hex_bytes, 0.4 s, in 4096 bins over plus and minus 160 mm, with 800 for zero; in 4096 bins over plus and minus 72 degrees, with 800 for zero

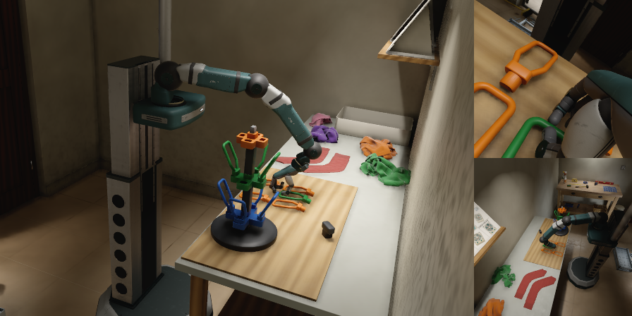R 243 864 1677, -3 97 -24, -93 6 35, 0, tips 18 34 106, 19 53 108, 6 43 67. Base. Camera 1727, 3 39 92, 100 -7 0

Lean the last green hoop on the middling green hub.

8986E3582A8E7298DCFFF8008008008008008008008077F4800800800
